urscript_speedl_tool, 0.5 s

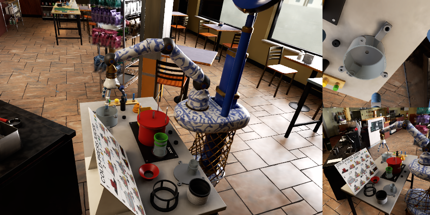R -239 648 1178, 0 100 0, -94 0 -34, 142, tips 0 -82 147, 71 41 147, -71 41 146. Base. Camera 878, 4 50 87, 100 -9 0

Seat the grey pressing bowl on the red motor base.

speedl(in_tool([-0.136, 0.017, 0.158, 0.01, -0.01, 0.18]), a=5)
rq_move(0)
set_thumb([0.000, 0.000, 0.000])
set_index([0.000, 0.000, 0.000])
set_middle([0.000, 0.000, 0.000])
set_base([0.000, 0.000, 0.000])
